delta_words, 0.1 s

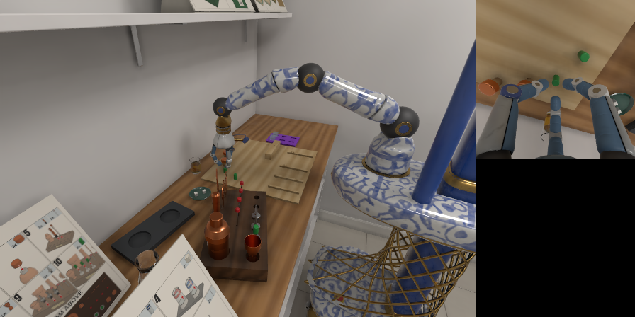R -63 554 944, 0 100 5, -57 4 -82, 27, tips 0 -22 147, 19 11 147, -19 11 147. Base. Camera 616, -1 49 87, 100 1 0

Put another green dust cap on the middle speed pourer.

R down 16 tipaway 0 open 1t500500500i500501500m500500500 B500500500
